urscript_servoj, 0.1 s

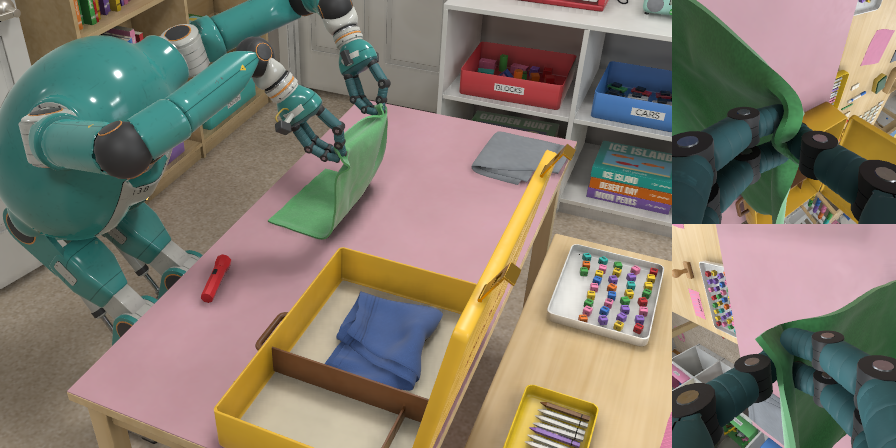R joints 134 58 -70 100 75 -82 -109, 628 -44 229, 61 16 -77, -78 0 -62, 0, tips 0 -5 146, 12 6 147, -12 7 147. L joints 126 82 -68 106 -89 63 50, 629 158 224, 57 -37 -73, 79 0 61, 0, tips 0 7 146, 12 -4 147, -12 -3 146. Torso joints 295. Base. Camera 1169 -1232 978, -34 74 -58, 91 41 -1
servoj([2.3407, 1.0038, -1.2148, 1.7494, 1.3158, -1.4234, -1.8953]) # right
rq_move(255) # right
set_thumb([0.000, -0.005, 0.146]) # right
set_index([0.012, 0.006, 0.147]) # right
set_middle([-0.012, 0.007, 0.147]) # right
servoj([2.2041, 1.4236, -1.1918, 1.8429, -1.5491, 1.0936, 0.8798]) # left
rq_move(255) # left
set_thumb([0.000, 0.007, 0.146]) # left
set_index([0.012, -0.004, 0.147]) # left
set_middle([-0.012, -0.003, 0.146]) # left
set_torso([0.295])
set_base([0.000, 0.000, 0.0000])

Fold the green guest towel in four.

servoj([2.3060, 0.9905, -1.2257, 1.7049, 1.2733, -1.3743, -1.9231]) # right
set_thumb([0.000, 0.031, 0.120]) # right
set_index([0.012, -0.022, 0.130]) # right
set_middle([-0.012, -0.022, 0.130]) # right
servoj([2.1798, 1.3929, -1.2149, 1.7885, -1.5716, 1.0484, 0.8483]) # left
set_thumb([0.000, -0.028, 0.122]) # left
set_index([0.012, 0.022, 0.130]) # left
set_middle([-0.012, 0.024, 0.129]) # left
